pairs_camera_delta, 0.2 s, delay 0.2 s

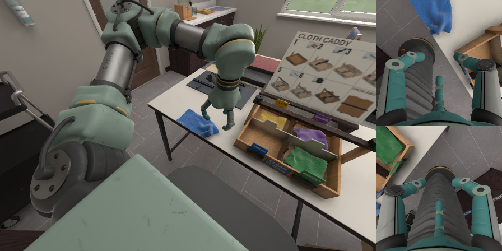R 432 217 229, 1 64 77, -39 71 -59, 59, tips 0 -38 147, 32 19 147, -32 19 147. L 116 -27 470, 7 58 82, 64 -65 41, 66, tips 0 41 147, 35 -21 147, -35 -20 147. Base. Head 38 50. Camera 533, 0 -64 -77

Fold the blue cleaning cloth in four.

R: position x=+0 y=+0 z=+0 rotation rx=-0.1 ry=+0.1 rz=+0.0 grip=+1 thumb thumb_x=+0 thumb_y=+1 thumb_z=+0 index index_x=+0 index_y=+0 index_z=+0 middle middle_x=+0 middle_y=+0 middle_z=+0 | L: position x=+1 y=+0 z=+0 grip=+1 thumb thumb_x=+0 thumb_y=+0 thumb_z=+0 index index_x=+0 index_y=+0 index_z=+0 middle middle_x=+0 middle_y=+0 middle_z=+0 | base forward=+8 left=+109 turn_left=-0.3
